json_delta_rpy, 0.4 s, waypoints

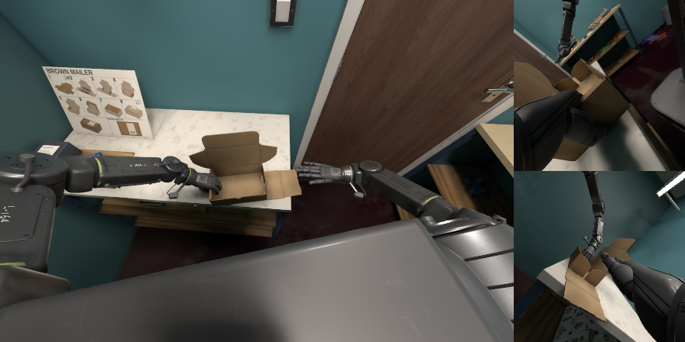R 377 -292 53, 17 56 -81, 25 77 59, 25, tips 47 87 62, 23 121 81, 3 129 85, -14 119 86, -34 104 71. L 428 101 14, -2 -7 -100, 17 98 -8, 5, tips 13 -33 103, 18 -50 105, 3 -50 104, -10 -49 102, -23 -50 92. Base. Camera 116 -28 668, 50 -9 -86, -19 -98 -1

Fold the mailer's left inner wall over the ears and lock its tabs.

{"right": {"position": {"x": 1.3, "y": 8.8, "z": 2.3}, "rotation": {"roll": -0.5, "pitch": 0.1, "yaw": 0.0}, "thumb": {"thumb_x": 0.7, "thumb_y": -0.2, "thumb_z": -0.2}, "index": {"index_x": 0.0, "index_y": -1.0, "index_z": 0.8}, "middle": {"middle_x": 0.0, "middle_y": 0.1, "middle_z": -0.1}, "ring": {"ring_x": -0.8, "ring_y": 2.6, "ring_z": -3.6}}, "left": {"position": {"x": 0.9, "y": 8.6, "z": -3.3}, "rotation": {"roll": -0.6, "pitch": 0.1, "yaw": 0.0}, "grip": 0.01, "thumb": {"thumb_x": 1.6, "thumb_y": -17.0, "thumb_z": -7.4}, "index": {"index_x": -0.7, "index_y": 9.9, "index_z": -3.5}, "middle": {"middle_x": 0.1, "middle_y": 1.4, "middle_z": -0.6}, "ring": {"ring_x": -0.2, "ring_y": 1.4, "ring_z": -0.4}, "little": {"little_x": 0.0, "little_y": 0.0, "little_z": -0.2}}, "base": {"forward": 0.6, "left": 2.8, "turn_left": 0.0}}
